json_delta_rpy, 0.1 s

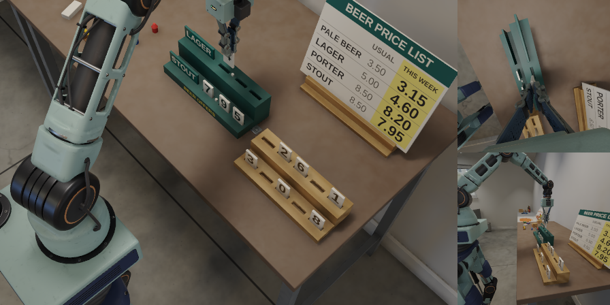R 573 166 178, -1 -1 -100, 100 -1 -1, 5. Base. Camera -56 -502 1145, 37 39 -84, 74 -67 1

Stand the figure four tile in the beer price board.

{"arm": {"position": {"x": -0.3, "y": 2.3, "z": -8.0}, "grip": 0.00}}
